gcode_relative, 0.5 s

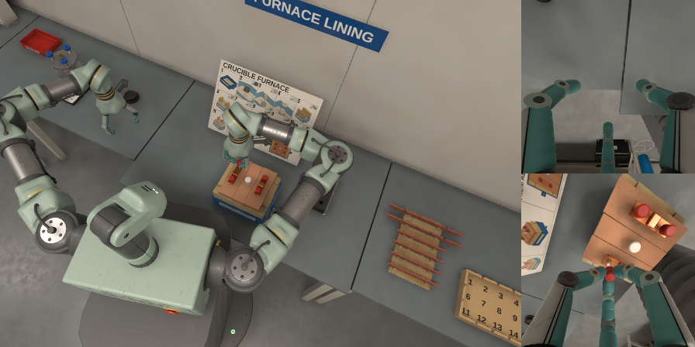R 429 -115 994, 1 0 -100, -97 26 -1, 11, tips 0 -11 146, 13 9 146, -12 7 146. L 525 358 941, 0 0 -100, 29 -96 0, 90, tips 0 54 147, 46 -27 147, -46 -27 147. Base. Camera -88 -235 1953, 45 4 -89, 19 -98 6

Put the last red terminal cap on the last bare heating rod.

T1 G91 G1 X-0.1 Y-0.8 Z-0.9 A0.0 B0.0 C0.0 S8.6
T2 G91 G1 X0.0 Y0.0 Z0.0 A0.0 B0.0 C0.0 S90.6
